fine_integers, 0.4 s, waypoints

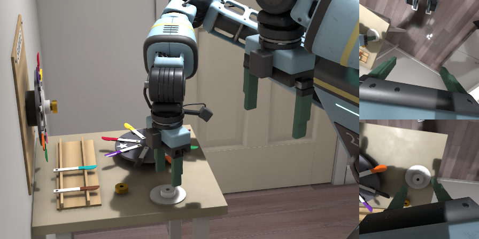R 490 -254 60, 0 1 -100, 2 100 1, 61. L 474 53 322, 0 0 -100, 0 100 0, 110. Base. Camera 1056 701 735, -47 -76 -44, -85 53 0
49011,-25397,5983,-378,-31407,-82,6076,47447,5276,32231,-5,31413,0,11000,0,0,0

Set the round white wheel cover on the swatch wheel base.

49007,-25697,4463,-371,-31416,-97,4376,47454,5271,32220,-6,31416,-1,11000,38,-44,-3
